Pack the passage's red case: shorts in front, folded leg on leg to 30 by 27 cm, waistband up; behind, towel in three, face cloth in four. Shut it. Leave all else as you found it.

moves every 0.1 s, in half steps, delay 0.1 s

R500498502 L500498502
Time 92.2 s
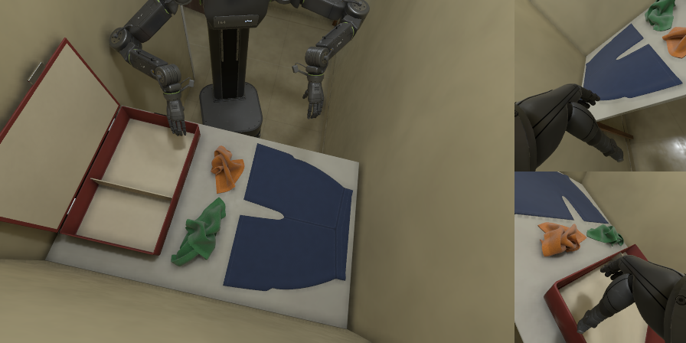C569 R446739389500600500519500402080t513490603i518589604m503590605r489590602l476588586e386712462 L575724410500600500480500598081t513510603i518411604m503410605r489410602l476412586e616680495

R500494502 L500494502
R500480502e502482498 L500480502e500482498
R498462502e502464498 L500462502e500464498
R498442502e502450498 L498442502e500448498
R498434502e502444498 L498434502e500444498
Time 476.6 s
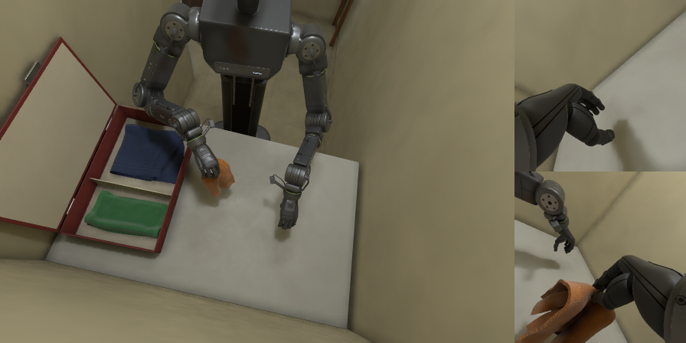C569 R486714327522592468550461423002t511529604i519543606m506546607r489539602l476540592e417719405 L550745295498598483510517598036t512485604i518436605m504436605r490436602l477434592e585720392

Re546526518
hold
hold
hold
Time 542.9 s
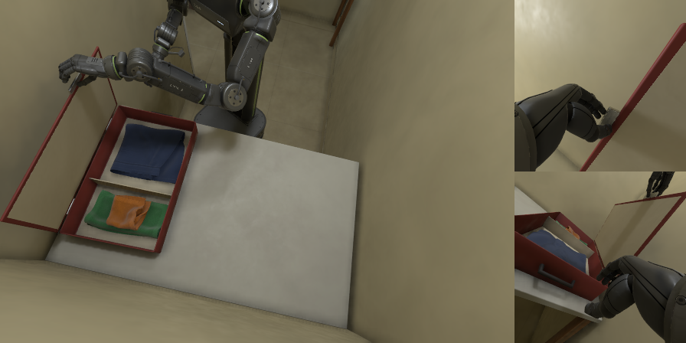C569 R411737437481591464458459419044t512511605i517567606m503568605r489568602l477569592e426726545 L385662374430564468570571487019t513477604i517445605m504445605r490444602l476443592e495688390

L510500498t500503500i500497500m500497500r500497500l500497500
L520502496
L528506495500498502500t500503500
L531508494t500502500
L534510496
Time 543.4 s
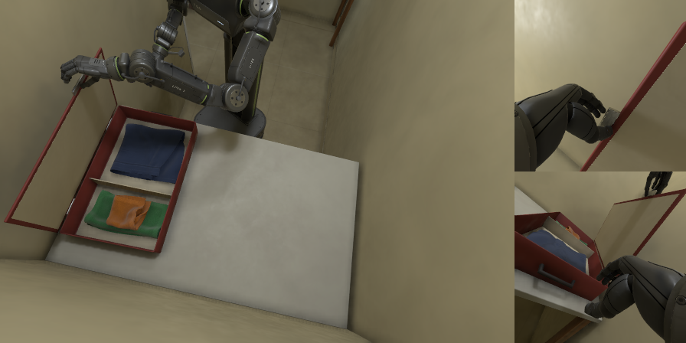C569 R411737437481591464458459419044t512511605i517567606m503568605r489568602l477569592e426726545 L387663373429563468569571487024t512480604i517443605m504442605r490442602l476441592e497689389

L536510495
L536512497500500502500
L538516495
L540518494498500502500t501499500
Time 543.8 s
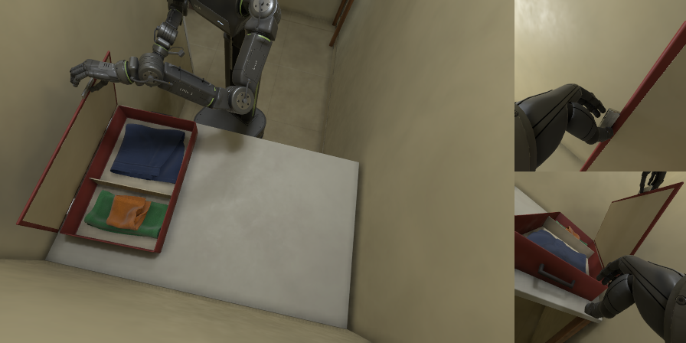C569 R411737437481591464458459419044t512511605i517567606m503568605r489568602l477569592e426726545 L392665372429563468569571488026t512481604i517442605m504442605r490441602l476440592e503691389

L542518494498498502500
L542520494t501498500
L544522496501500504500
L544524496501500504500
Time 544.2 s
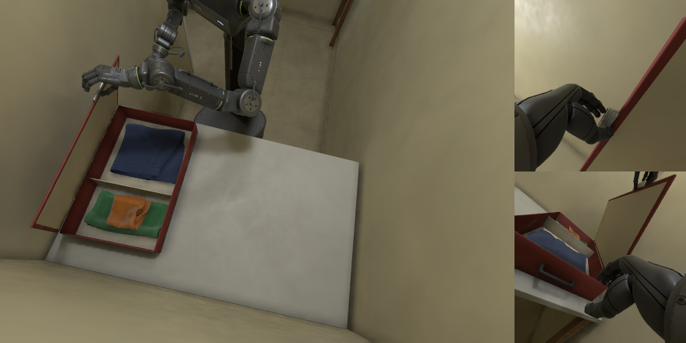C569 R411737437481591464458459419044t512511605i517567606m503568605r489568602l477569592e426726545 L399668371429562467568572488026t513481604i517442605m504442605r490441602l476440592e510694389

L546526495t500498500
L546528493
L546528493498498502500
L546532495
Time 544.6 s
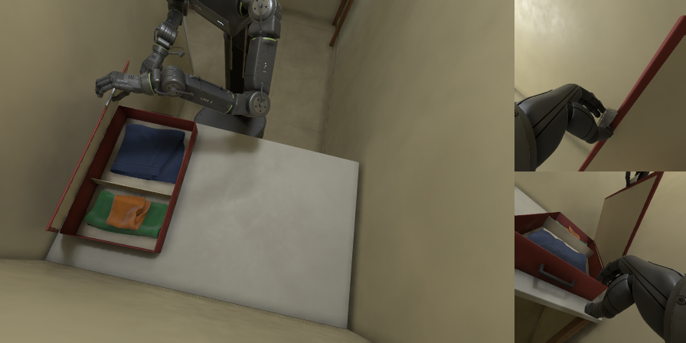C569 R411737437481591464458459419044t512511605i517567606m503568605r489568602l477569592e426726545 L406672370428561467567573488025t513480605i517442605m504442605r490441602l476440592e518697389

L546534495499500504500
L546534493501500504500
L546536493501500504500
L546538493
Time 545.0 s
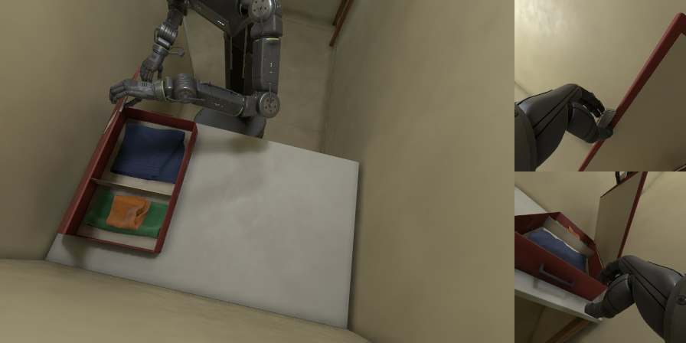C569 R411737437481591464458459419044t512511605i517567606m503568605r489568602l477569592e426726545 L412676369427559466566574488025t512480605i517442605m504442605r490441602l476440592e527699391

L546540493498498502500t501498500
L544540494499498504500
L544542496
L542544496
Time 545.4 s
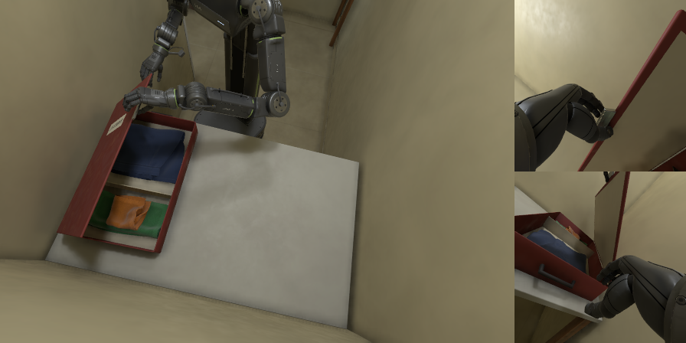C569 R411737437481591464458459419044t512511605i517567606m503568605r489568602l477569592e426726545 L421683367426558466564576489025t513480605i517442605m504442605r490441602l476440592e537700393

L540544496500500502500t500497500
L538546495501500504500
L538546495
L536548495501498504500
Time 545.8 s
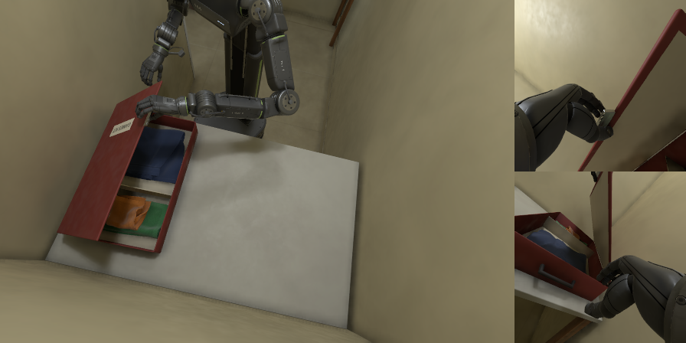C569 R411737437481591464458459419044t512511605i517567606m503568605r489568602l477569592e426726545 L428691366425556466563577489025t512480605i517442605m504442605r490441602l476440592e546698395

L536550495t501497499
L532550496499498504500
L530550496
L528548497t500496499
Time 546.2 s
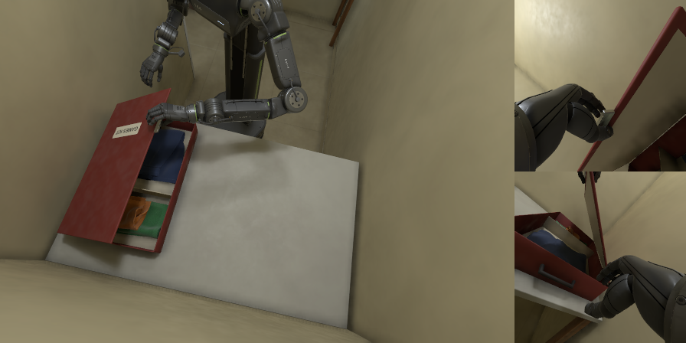C569 R411737437481591464458459419044t512511605i517567606m503568605r489568602l477569592e426726545 L434699365424555465561578489025t513480605i517442605m504442605r490441602l476440592e552696396

L528548497500500502500
L524548497500500502500
L524548497499498504500
L520546498
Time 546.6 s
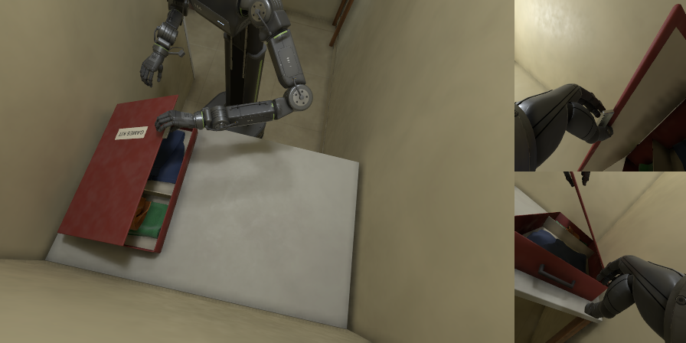C569 R411737437481591464458459419044t512511605i517567606m503568605r489568602l477569592e426726545 L438707364423554465560579489025t513480604i517442605m504442605r490441602l476440592e556692396

L520546500
L516544499500500502500
L516544499500500502500
L512542500
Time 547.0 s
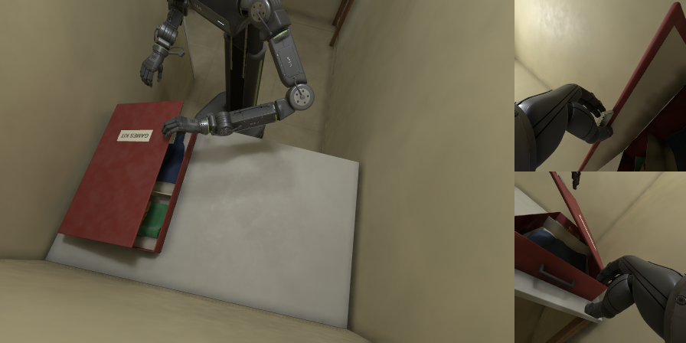C569 R411737437481591464458459419044t512511605i517567606m503568605r489568602l477569592e426726545 L442714363423552464559580489025t513480604i517442605m504442605r490441602l476440592e558692397

L512540500498500502500
L511540502
L509538502500498502500
L507536503500498502500
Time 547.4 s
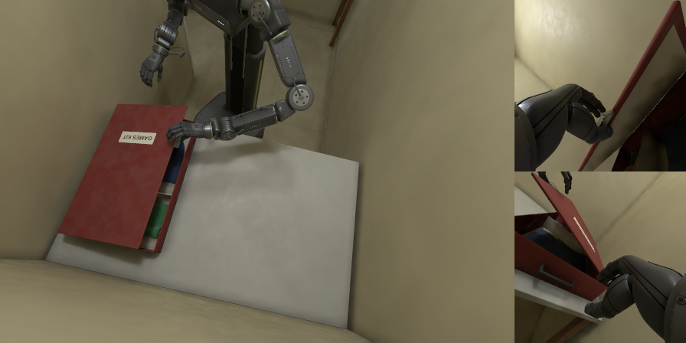C569 R411737437481591464458459419044t512511605i517567606m503568605r489568602l477569592e426726545 L444720363422551464558581489025t513480604i517442605m504442605r490441602l476440592e558693397

L506532501
L506530501498500502500t500496500
L504526501
L502518502
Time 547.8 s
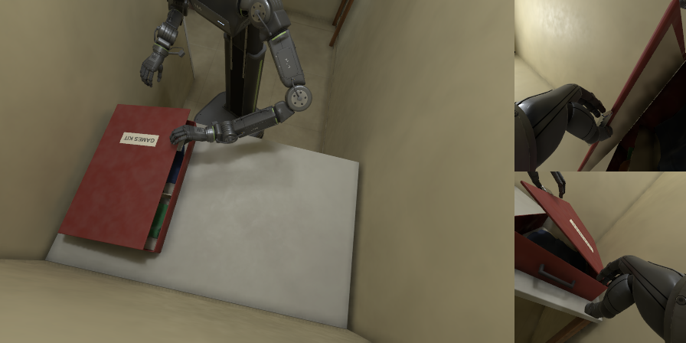C569 R411737436481591464458459419044t512511605i517567606m503568605r489568602l477569592e426726545 L446727362422550463557581490025t512479604i517442605m504442605r490441602l476440592e557695398

hold
Lt501497499
hold
hold
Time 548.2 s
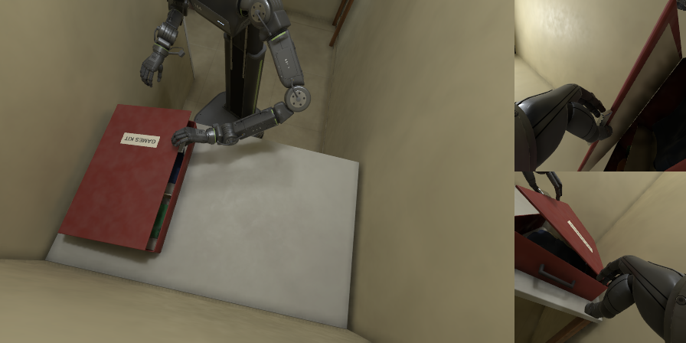C569 R411737437481591464458459419044t512511605i517567606m503568605r489568602l477569592e426726545 L446730362421550463557582490024t513479604i517442605m504442605r490441602l476440592e557696399

L498500502
L500502502
L502506502
L504508501
L506510501500498500500
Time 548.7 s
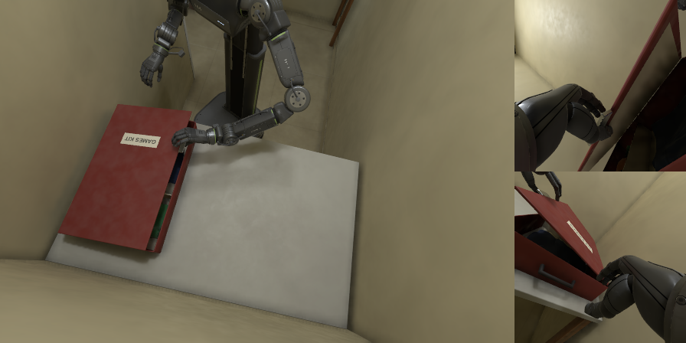C569 R411737437481591464458459419044t512511605i517567606m503568605r489568602l477569592e426726545 L446730362421550463557582489024t513479604i517442605m504442605r490441602l476440592e557696399

L506510501t500498500
L506510501
L506510501t499498500
L507510503
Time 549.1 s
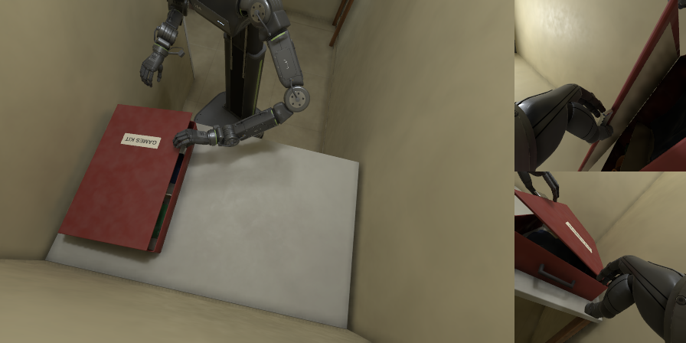C569 R411737437481591464458459419044t512511605i517567606m503568605r489568602l477569592e426726545 L447732362421550463556582490024t514479604i517442605m504442605r490441602l476440592e556696399

L507510503
L507510503t498498500
L504508501
L504508501
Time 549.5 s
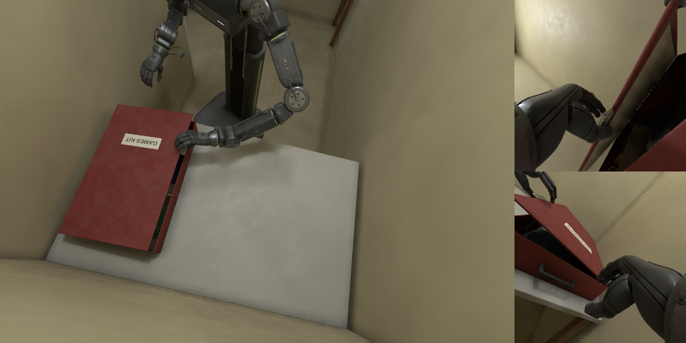C569 R411737437481591464458459419044t512511605i517567606m503568605r489568602l477569592e426726545 L448734362422550463557582490024t513479605i517442605m504442605r490441602l476440592e556697399

L504508501t499498500
L504510501
L504510501
L504510501t498499499
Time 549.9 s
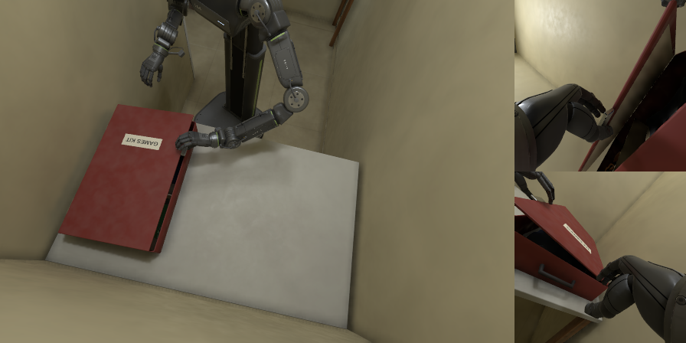C569 R411737437481591464458459419044t512511605i517567606m503568605r489568602l477569592e426726545 L449736361422550463557582490024t513479605i517442605m504442605r490441602l476440592e556697400

L505510503
L505510503
L505510503500500500500
L504510501
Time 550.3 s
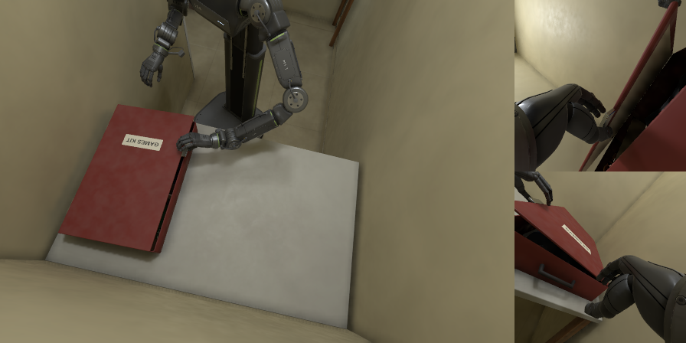C569 R411737437481591464458459419044t512511605i517567606m503568605r489568602l477569592e426726545 L449738361421550463556582490025t512480604i517442605m504442605r490441602l476440592e556698400

L504510501
L504510501t500497500
L505510503
L505512503
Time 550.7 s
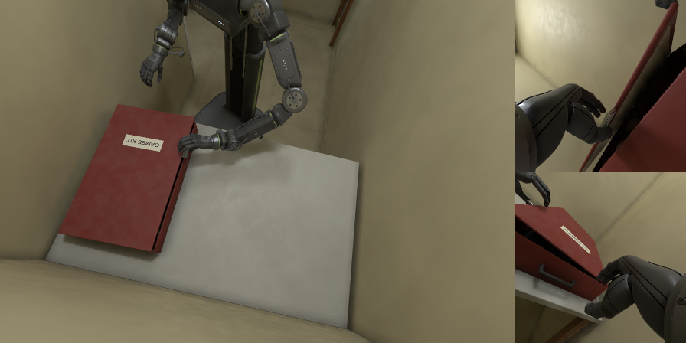C569 R411737437481591464458459419044t512511605i517567606m503568605r489568602l477569592e426726545 L450741361421549463556582490025t512480605i517442605m504442605r490441602l476440592e555699400

L505510503
L504510501t500496499
L504510501
L502510502
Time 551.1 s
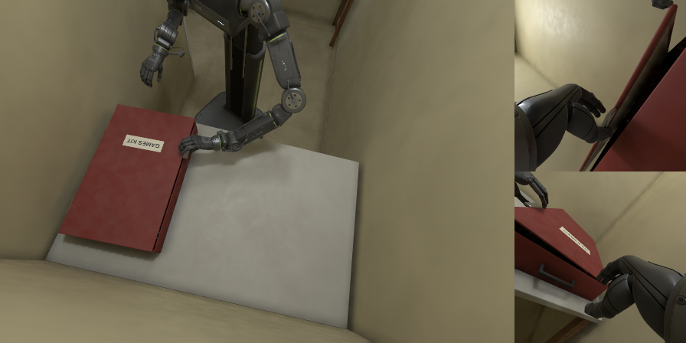C569 R411737437481591464458459419044t512511605i517567606m503568605r489568602l477569592e426726545 L451743361421549463556582490025t512479605i517442605m504442605r490441602l476440592e555699400

L503510504
L503512504
L503512504t499499500e493500495
L500512502
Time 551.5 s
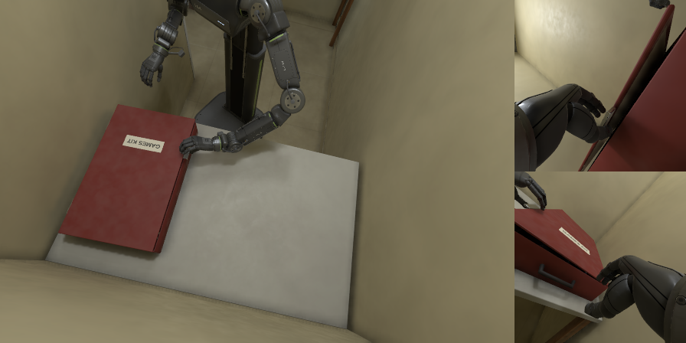C569 R411737437481591464458459419044t512511605i517567606m503568605r489568602l477569592e426726545 L451744361421549463556582490023t513478604i517442605m504442605r490441602l476440592e554700401

L500512502t500501500
L500512502
L500512502t501502500
L500512502
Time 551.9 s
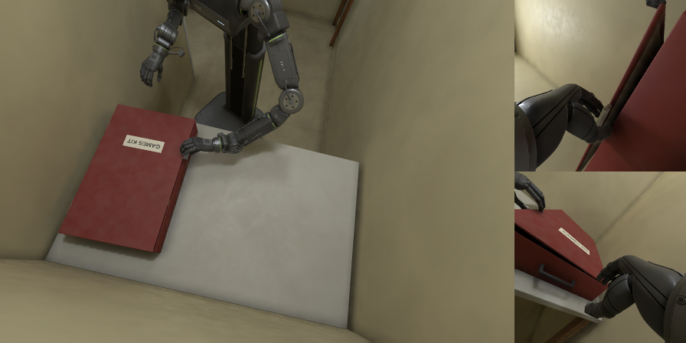C569 R411737437481591464458459419044t512511605i517567606m503568605r489568602l477569592e426726545 L451747361421550463556582490023t512478604i517442605m504442605r490441602l476440592e553701400

L500512502
L500512502
L500512502
L500514502
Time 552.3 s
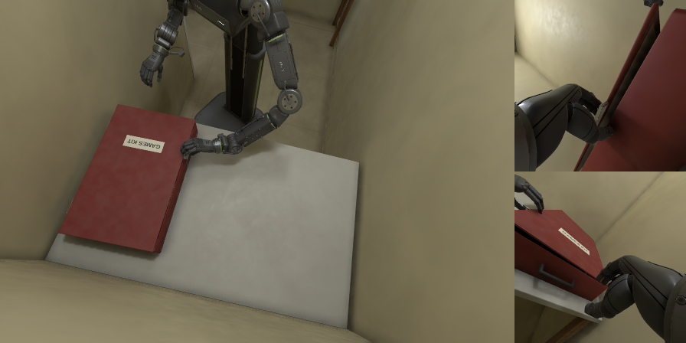C569 R411737437481591464458459419044t512511605i517567606m503568605r489568602l477569592e426726545 L451749361421549463556582490026t513479604i517440605m504442605r490441602l476440592e552701400

L498514502
L498516502i501504500
L498498502500500500500i501505500
Li501506500
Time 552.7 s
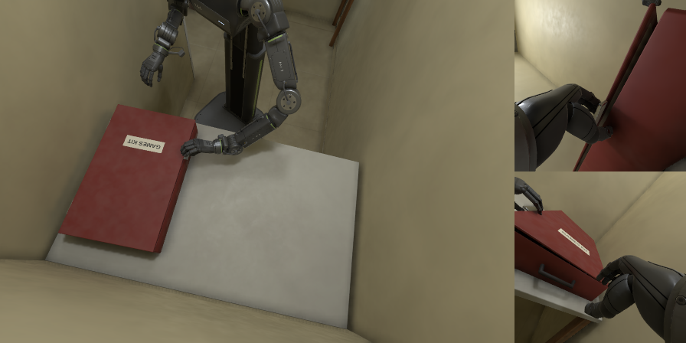C569 R411737437481591464458459419044t512511605i517567606m503568605r489568602l477569592e426726545 L452750361421549463556582490027t513479604i517438606m504441606r490441602l476440592e551702401

Li500507500
hold
Li500505499
Li500504499
L500502502500500498500
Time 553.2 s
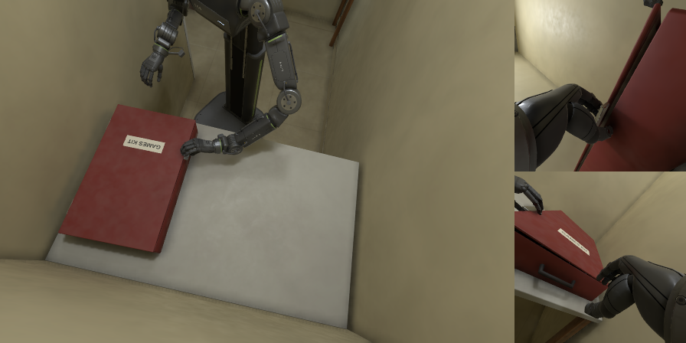C569 R411737437481591464458459419044t512511605i517567606m503568605r489568602l477569592e426726545 L451749361421549463556583490024t513479604i518443606m504442605r490441602l476440592e551702401

hold
L500504502i500503499
hold
L498506502
Li500504499
L498506502
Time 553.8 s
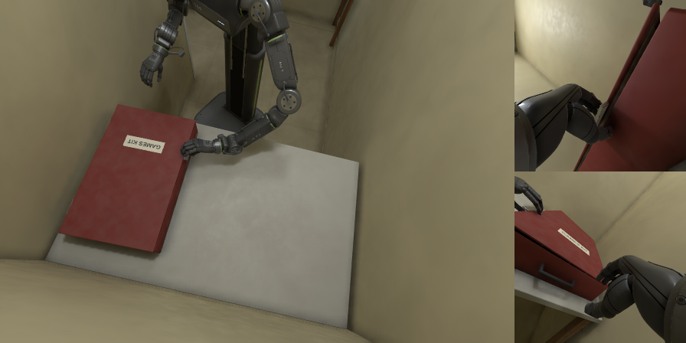C569 R411737437481591464458459419044t512511605i517567606m503568605r489568602l477569592e426726545 L451750361421549463556582490025t513479604i518441605m504442605r490441602l476440592e551702401

L500506502500502498500i500505499
L500508502
L498508502i500506499
L498508502
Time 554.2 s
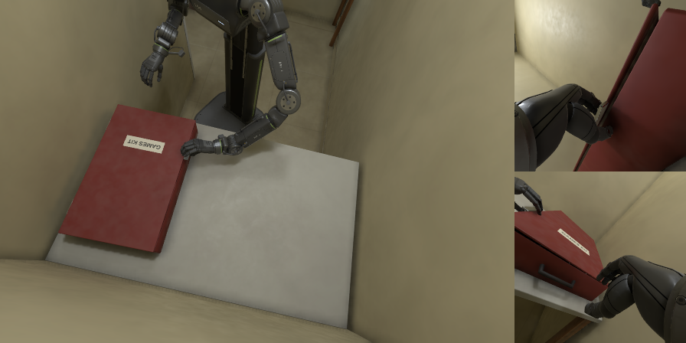C569 R411737437481591464458459419044t512511605i517567606m503568605r489568602l477569592e426726545 L451750361421549463556582490026t513479604i517440605m504442605r490441602l476440592e550702400

L498508502i500507499
hold
L498508502i501507499
hold
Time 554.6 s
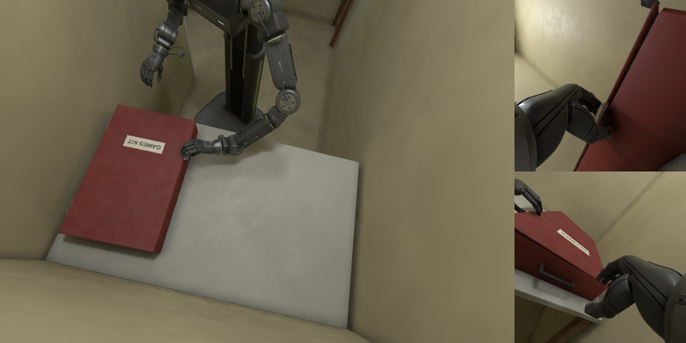C569 R411737437481591464458459419044t512511605i517567606m503568605r489568602l477569592e426726545 L451751361421549464556582490025t513479604i517441605m504442605r490441602l476440592e550703401

L500508502i501507499
hold
L500508502i500508498
L498508502
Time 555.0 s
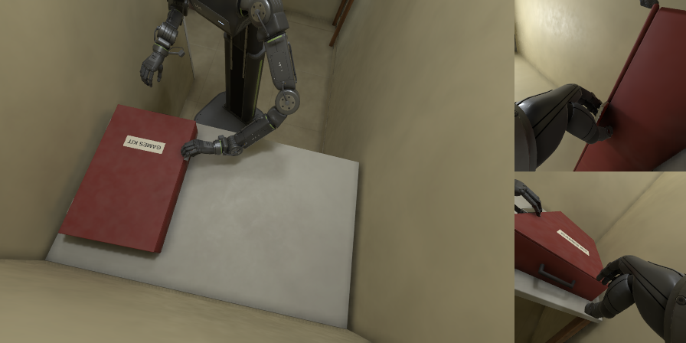C569 R411737437481591464458459419044t512511605i517567606m503568605r489568602l477569592e426726545 L451752361421549464556582490025t513479604i518441606m504442605r490441602l476440592e550703401

L498510502499500496500
L498510502
L498510502i500510498
L498512502i500511498
Li500512498
L498514502
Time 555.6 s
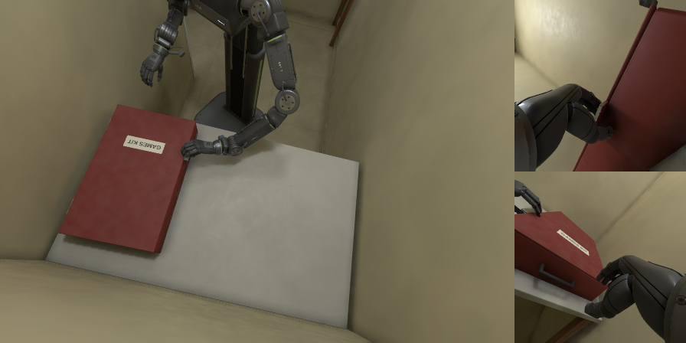C569 R411737437481591464458459419044t512511605i517567606m503568605r489568602l477569592e426726545 L452752361421549463556582490027t513479604i518439606m504441606r490441602l476440592e549703401

Li500513497
Li500514497m500502499
Li500515496
Li501516496
Li501517496m500503499
hold
